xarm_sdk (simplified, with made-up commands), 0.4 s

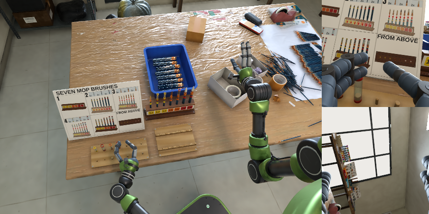R 598 -461 1160, 88 -41 26, -23 11 97, 126, tips 0 -75 146, 12 74 147, -12 74 147. L 626 184 865, 96 -28 0, -28 -96 0, 22, tips 0 20 145, 12 -19 147, -12 -19 147. Base. Camera 195 296 1912, 41 -32 -85, -57 -82 3
right.set_servo_cartesian([597.7, -461.4, 1159.9, 75.0, 0.0, 65.1])
right.set_gripper_position(850)
right.move_thumb(0.0, -74.9, 145.6)
right.move_index(11.5, 73.7, 146.7)
right.move_middle(-11.5, 73.7, 146.7)
left.set_servo_cartesian([625.6, 183.8, 865.4, 134.1, -89.8, 29.6])
left.set_gripper_position(145)
left.move_thumb(0.0, 19.8, 145.2)
left.move_index(11.5, -18.9, 147.2)
left.move_middle(-11.5, -18.7, 147.0)
base.move(0.0, 0.0, 0.0)

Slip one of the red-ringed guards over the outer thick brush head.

right.set_servo_cartesian([597.9, -461.3, 1159.8, 74.9, 0.1, 65.1])
right.move_thumb(0.0, -74.8, 145.6)
right.move_index(11.5, 73.6, 146.8)
right.move_middle(-11.5, 73.6, 146.8)
left.set_servo_cartesian([634.8, 210.3, 811.5, -28.6, -89.8, 193.1])
left.set_gripper_position(146)
left.move_thumb(0.0, 19.9, 145.2)
left.move_index(11.5, -18.1, 147.1)
left.move_middle(-11.5, -18.8, 146.9)
base.move(-0.1, 0.1, 0.0)
